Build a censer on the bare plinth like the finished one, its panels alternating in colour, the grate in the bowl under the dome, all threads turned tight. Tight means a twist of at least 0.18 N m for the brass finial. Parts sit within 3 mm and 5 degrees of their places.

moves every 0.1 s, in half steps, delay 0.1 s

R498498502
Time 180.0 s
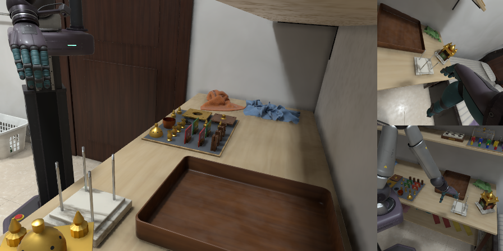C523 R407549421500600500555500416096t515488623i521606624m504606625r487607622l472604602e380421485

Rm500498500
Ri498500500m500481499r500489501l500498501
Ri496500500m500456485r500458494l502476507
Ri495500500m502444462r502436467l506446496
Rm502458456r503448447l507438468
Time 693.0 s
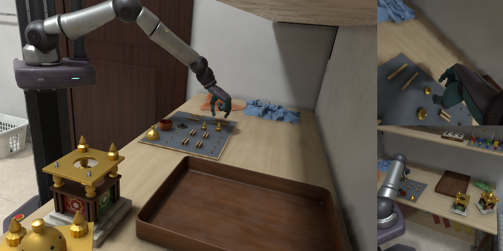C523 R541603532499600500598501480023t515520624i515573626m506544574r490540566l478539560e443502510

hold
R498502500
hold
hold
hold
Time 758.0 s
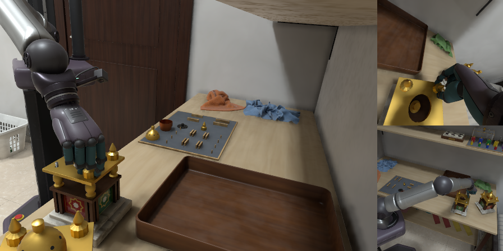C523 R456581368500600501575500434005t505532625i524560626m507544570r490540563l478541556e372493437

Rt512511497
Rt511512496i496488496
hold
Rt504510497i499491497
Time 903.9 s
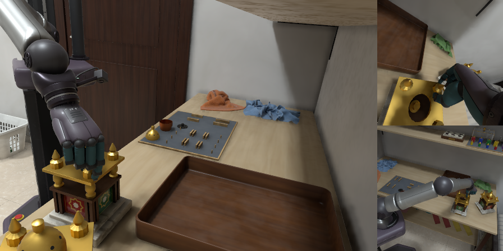C523 R456581368500600500575500434016t515525624i515569625m507543573r490540565l478539559e371493436

R498454502t499497500i500502500
R498444502
R504444514500504500500t500498500i500502500
R511454531500512500500
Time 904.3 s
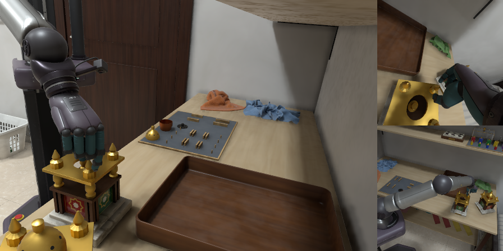C523 R456573368500600500575500433020t515522624i515571625m507543574r490540566l479539559e370489438

R518470558500520500500
R526484581500530500500
R527494591500534500500
R526500585500534500500
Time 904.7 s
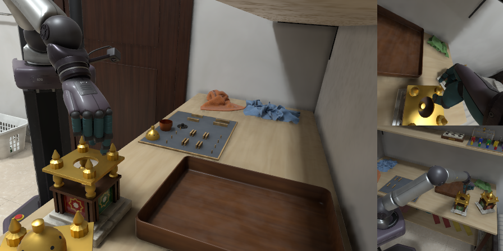C523 R459570377500600500566500425021t515522624i515572625m507543574r490540566l479539559e375481444

R519508564500526500500
R510520541
R503532522
R499540510502502500500e517514493
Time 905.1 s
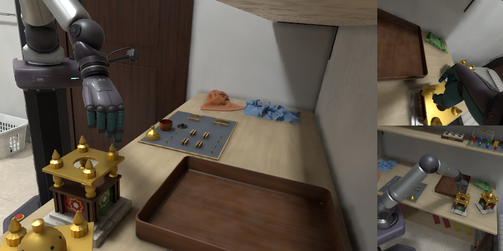C523 R462573387500600500555500417021t515522624i515572625m507543574r490540566l479539559e387472456

R499538504e512518488
R498534500e510518488
R498526500e511514492
R498522500e511512494
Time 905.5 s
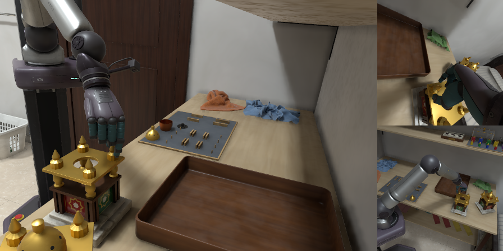C523 R462578388500600501555501417021t515522624i515572625m507543574r490540566l479539559e389474455

R498516502e510508497
Re508506497
R498504502
hold
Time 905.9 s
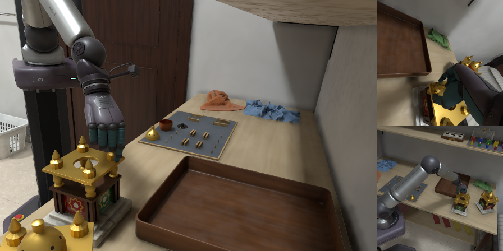C523 R462581388500600501555501417021t515522624i515572625m507543574r490540566l479539559e390475454

Rt500502500i500498500
R498498500t501506499i501494499m500500499r500500498l500500499
Rt500502500i500498500m500500501r499500500l500500501
Rt500505499i500495499m500500499r500500499l500500499
Rt500499500i500501500m500500501r500500501l500500501
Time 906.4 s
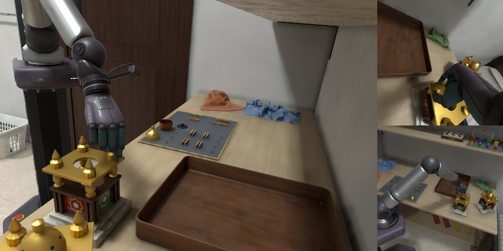C523 R462581388500600500555500417014t515526623i515568625m507543573r490540565l479539559e391475454

Rt500504500i500496500m500500499r500500499l500500499
Rt500499501i500500501m500500501r500500501l500500501
Rt500504500i500495500m500500499r500500499l500500499
Rt500497501i500502501m499500501r500500501l500500501
Ri500502500
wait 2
Rt500506500i500495500
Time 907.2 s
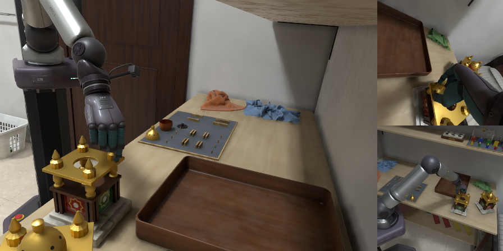C523 R462581388500600500555500417016t515525625i516568625m506543574r490540566l478539560e391475454

Ri500496500
Rt500506500i500495500
Rt500500499i500495500
Rt500503499i500498499
Rt500507498i500494498m500500499r500500499l501500499
Rt501512497i501490497m501500497r500500497l501500497
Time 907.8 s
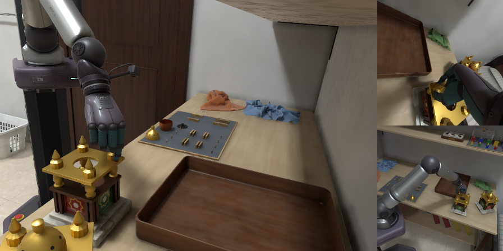C523 R462581388500600500555500417010t515528624i516564626m506543574r490540566l478539560e391475454

Rt501513497i501489497
Rm500500497r500500497
Rm500500497r500500497l501501497
Rm500500497
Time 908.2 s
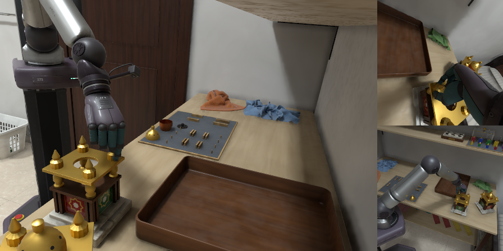C523 R462581388500600500555500417008t515530624i515564625m506543571r490540563l479539557e391475454

Rm500500497r500500497
Rm500500497r500500497l500500498
hold
Rm500500497r500501497l500500498
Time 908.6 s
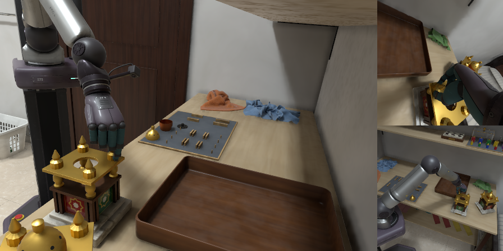C523 R462581388500600500555500417009t515530624i515564625m507543567r490540559l479540553e391475454

hold
hold
Rm500501498r500501499l500501499
hold
hold
Rm500501499r499501499l500501499
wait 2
Rt501506498i501494498m500499502r500499501l500499501
Rt500496500i500504500m500499503r501499503l500499502
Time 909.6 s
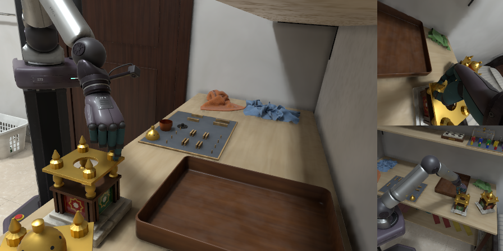C523 R462581388500600500555500417009t515530624i515564625m507545563r490542556l478542551e391475454

Rt498495500i501505500l501499503
Rt493497500i506503500m500500503r500500503
Rt488502500i512498500l501500502
Rt486506500i514494500m500500502r500500502
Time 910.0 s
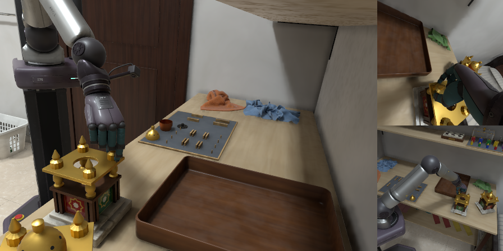C523 R462581388500600500555500417015t511526624i519568625m507544566r490541560l479540554e391475454

Rt490508500i509493500l500500501
Rt499509500i502492499m500500501
Rt507512499i496489497m500500501r500499501l500500501
Rt510513498i493487496
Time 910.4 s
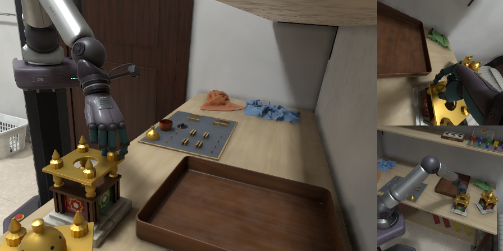C523 R462581388500600500555500417002t500534624i529559625m507544568r491541561l478540555e391475454

Rt511508499i495492498m500500501r500500501
Ri495492498m500500501
Rt511507499i495492497r500500501
Rt512508498i495492496l500499501
Rt513508497i494492496
Rt514509497i494492496
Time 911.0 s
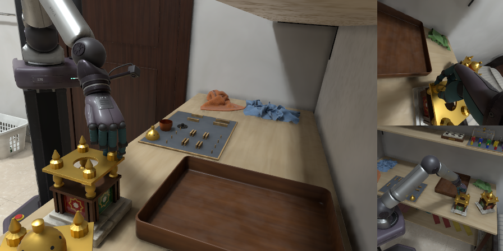C523 R463581388500600500555500417002t502534624i525558625m507544569r491540563l478540556e390475454

Rt515509498i494492497m500500501
Rt516510498i495492497
Rt517511498
Rt514497501i496504500
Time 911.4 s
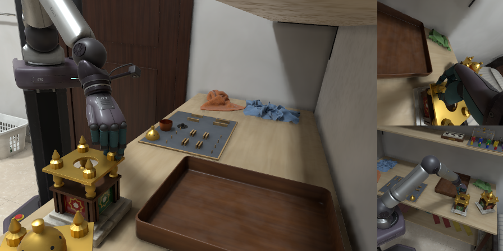C523 R463581388500600500556500417005t501532623i518560625m507544570r491540563l478540557e390476454

Rt514494501i497507500
Rt512495501i498507500
Rt499498500i504503500
Rt491501500i510499500
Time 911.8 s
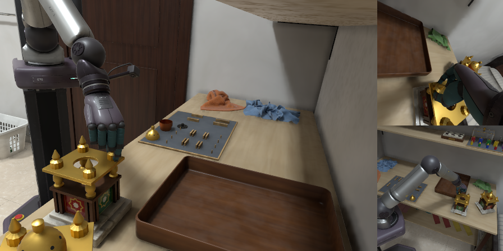C523 R462581388500600500555500417014t514526624i515567625m507544570r491540563l478540557e390475454

Rt486505500i513495500
Rt488507500i512493500
Rt495508500i505492500
Rt504511500i498490499
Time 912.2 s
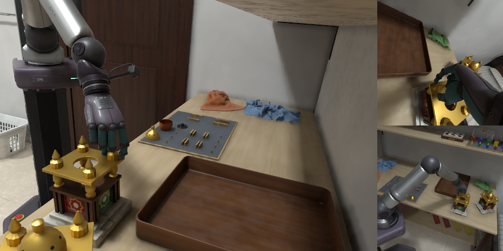C523 R462581388500600500555500417007t500531624i530562625m507544570r491540563l478540557e390475454

Rt509513499i493487497
Rt511508500i494491497
Rt511508499
Ri495492497
Rt512508498i495492496
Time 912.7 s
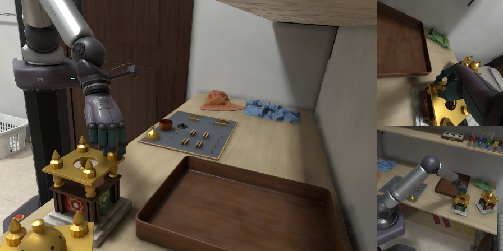C523 R462581388500600500555500417001t502535625i527558625m507544570r491540563l478540557e390475454

Rt513508497i494492496
Rt514509497i494492496
Rt515509497i494492496
Rt516510498i495492497
Ri496491497
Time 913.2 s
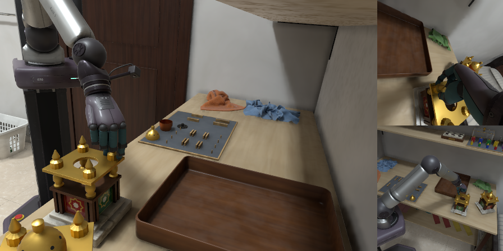C523 R463581388500600501556500417004t502533623i521560625m507544570r491540563l478540557e390476454

Rt514510498
Rt514505499i498496498
Rt514497501i498504500
Rt512493501i499506500
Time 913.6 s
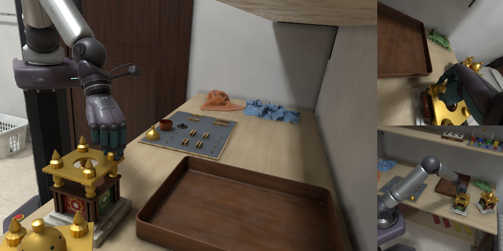C523 R462581387500600500556500417007t506532623i516563625m507544570r491540563l478540557e390475454

Ri499505500
hold
hold
hold
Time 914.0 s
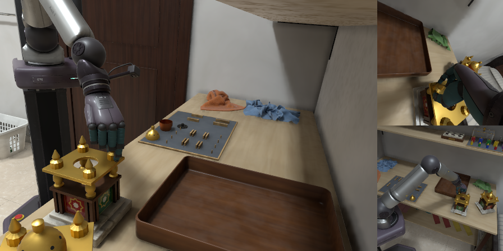C523 R462581388500600500555500417016t515525624i515568625m507544570r491540563l478540557e390475454

hold
Rm500500502r500500502l500500501
Rl501499503
Rt500498500i500503500
R498484500m499500502r499500502l500500502
R498466500t500496500i500503500
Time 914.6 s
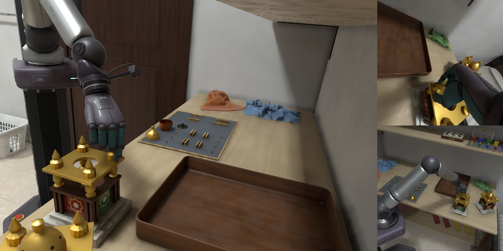C523 R462581388500600500555500417018t515524624i515570625m507544572r491540565l479539559e391475454

R496446503
R490436503m500499501
R471444510l501500500
R442462518
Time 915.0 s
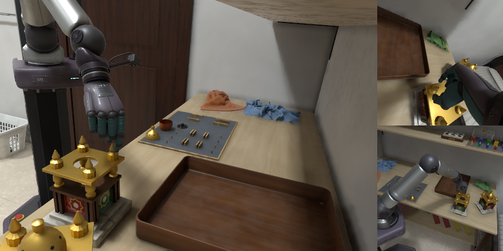C523 R461572388500600500555500417021t515521624i515572625m506543574r490540566l478539560e386471456

R417482528
R400492533498500500500e444456532
R407506530
R431518524
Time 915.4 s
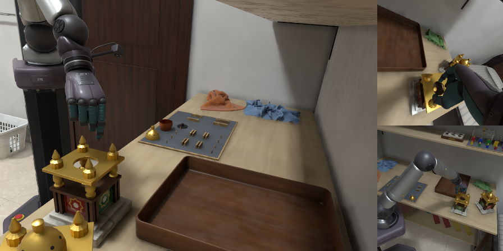C523 R447570393500600499555499417021t515521624i515572625m506543574r490540566l479539560e378464462

R458532514
R481540509
R492542503
R498538502
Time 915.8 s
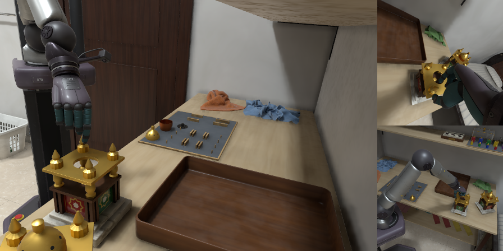C523 R442576394500600499555500417021t515521624i515572625m506543574r490540566l479539560e379464462

R498532502
R498526500
R498518500
hold
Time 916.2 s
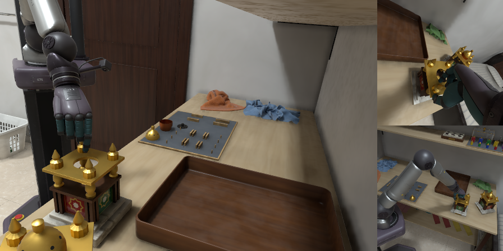C523 R442581394500600500555500417021t515521624i515572625m506543574r490540566l479539560e383466461

hold
Rt500501500i500499500
Rt500502500i500498500
Rt500500501i499500500
Rt500502500i500499500
Rt500500501
Rt500503500i500498500
Rt500501500i499500500
Rt500504499i500497500
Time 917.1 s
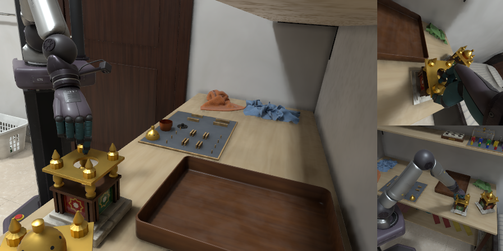C523 R442581394500600499555500417018t515523625i515570625m506543574r490540566l479539560e383466461

Rt500501500i500499500
R498500502
Rt500499500
Rt500499500
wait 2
Rt500505500i500496500
hold
Ri500496500
Rt500504500i500495500
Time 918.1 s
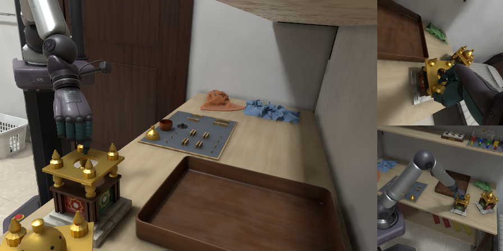C523 R442581394500600500555500417011t515528624i515566625m506543574r490540566l479539560e384466461

Rt500499500
Ri500498500
Rt500504499i500496499l500500499
Rt501509498i501492498m500500498r500500497l500500498
Rt501512497i502489497m500500497l501500497
Rm500500497
Rt501512497i502488496m500500497r500500497l501501497
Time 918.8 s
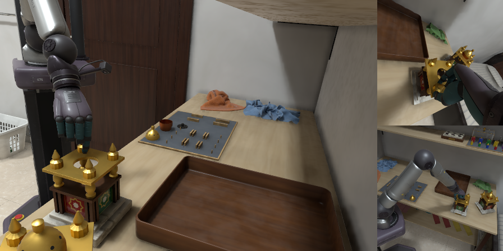C523 R442581394500600499555500417009t515530624i516564626m506543572r490540564l479539558e384466461

Rm500500497
Rm500500497r500500497l500500498
Ri501489497m500500497r500501497l500500498
hold
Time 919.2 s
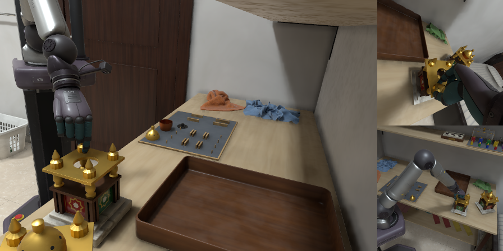C523 R442581394500600499555500416008t515530624i516563625m506543568r490540560l479540555e384466461

Rm500500497r500501497l500501498
hold
hold
Rt501511497m500501498r500501499l500501498
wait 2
Rm500501499r500501499
hold
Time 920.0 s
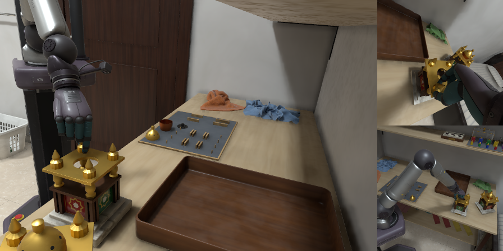C523 R442581394500600499555500417009t515530624i515564625m506545563r490542556l478542551e384466461

hold
Rt501509498i501491498m500500501r500500501l500500501
Rt500498500i500502500m500499502r500499502
Rt499495500i501505500m500499503r500499503l500499502
Rt495496500i505504500m500500503l501499502
Rt489500500i510500500m500500503r500500502
Rt486505500i513495500r500500502l501500502
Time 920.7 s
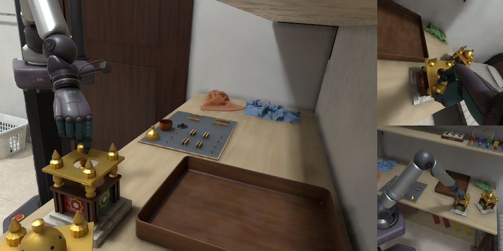C523 R442581394500600499555500417015t512526624i518568626m506544566r490541559l478541553e384466461

Rt488507500i511493500m500500502
Rt496509500i504492499r500500502
Rt505511499i497489498l500500501
Rt510513498i493487496m500500501
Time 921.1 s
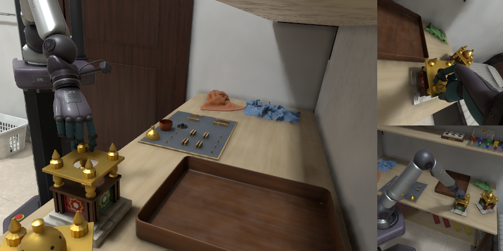C523 R442581394500600499555500417001t501535624i529558625m506544568r490541561l479541555e384466461

Rt511508499i494491497
Rt511507499
Ri495492497m500500501
Rt512508498i495492497r500499501
Rt513508498i494492497
Rt515508497i494492496
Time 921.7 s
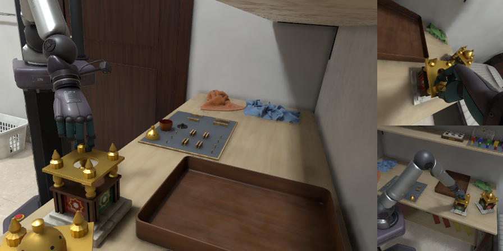C523 R443581394500600500555500417002t502535623i524559625m506544570r490541562l478541555e383466461

Rt516509497i494492496l500500501
R494496501500502500500i495491496
R494496501t517510498i496490497
Rt514497502i495503501
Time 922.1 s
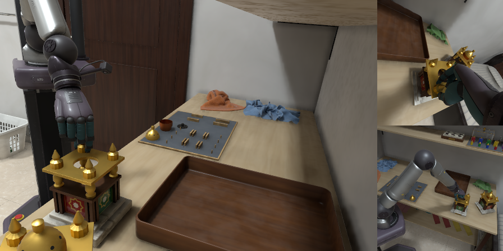C523 R443582395500600500556500417005t503533623i519561625m506544570r490540563l478541556e383466461

Rt514495501i496505500
Rt512494501i497505500
Rt503496500i502503499
Rt492499500i508501500
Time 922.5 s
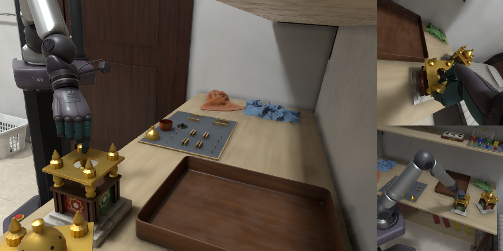C523 R442581394500600500555500416014t516527624i515567626m506544570r490540563l478541556e383466461

Rt486504500i513496500
Rt485507500i514493500
Rt492508500i508492500
Rt501510500i500491499
